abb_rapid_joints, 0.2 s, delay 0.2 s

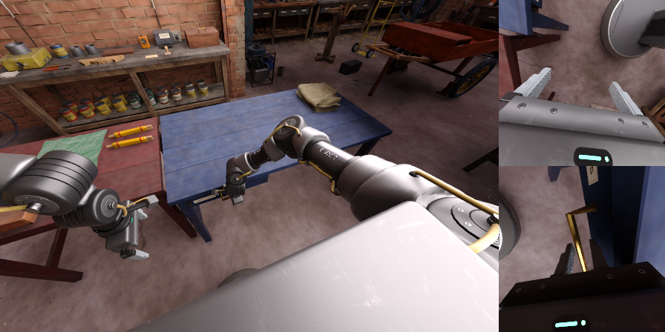R joints 72 9 -124 81 -45 -31 71, 535 -104 702, 34 0 -94, 94 1 34, 29. L joints 103 29 -116 138 -70 -9 105, 377 213 943, 5 0 -100, -100 -1 -5, 110. Torso joints 766. Base. Camera 122 -27 1456, 58 -23 -78, -36 -93 0
T_ROB_R: MoveAbsJ [72.4,8.6,-123.7,81.3,-45.4,-31.3,70.7], vmax, fine, tool0;
T_ROB_R: g_MoveTo 29.2;
T_ROB_L: MoveAbsJ [103.3,29.5,-115.9,138.1,-69.5,-8.9,105.5], vmax, fine, tool0;
T_ROB_L: g_MoveTo 109.9;
Set_torso [766.0];
Set_base [0.0,0.0,0.0];

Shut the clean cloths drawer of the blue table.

T_ROB_R: MoveAbsJ [72.4,8.8,-123.8,82.0,-45.6,-31.9,71.0], vmax, fine, tool0;
T_ROB_L: MoveAbsJ [103.3,29.5,-115.9,138.1,-69.5,-8.9,105.4], vmax, fine, tool0;
Set_base [-0.1,0.0,0.0];
